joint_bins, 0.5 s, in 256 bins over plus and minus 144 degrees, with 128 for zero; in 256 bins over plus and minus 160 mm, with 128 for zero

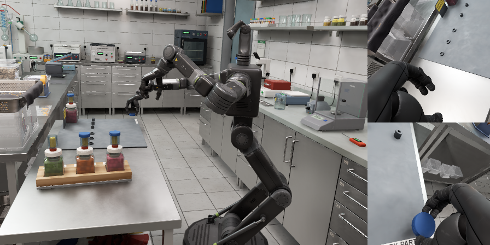R joints 72 33 -72 58 -131 58 -137, 676 -299 53, 0 1 -100, 97 -23 -1, 36, tips 15 20 124, 24 72 125, 6 72 125, -10 43 56, -22 42 51. L joints 79 79 -48 118 87 -84 24, 404 341 303, 0 0 -100, -97 24 0, 37, tips 15 -21 125, 24 -73 125, 7 -73 125, -10 -40 66, -21 -39 59. Torso joints 336. Base. Camera 86 1770 585, 11 -96 -26, -99 -13 5

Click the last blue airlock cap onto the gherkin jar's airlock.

128 128 128 128 128 128 128 57 128 128 128 128 128 128 128 128 128 128 128 128 128 128 128 128 128 128 128 128 128 128 99 128 128 128 128 128 128 128 128 128 128 128 128 128 128 128 128 128 128 128
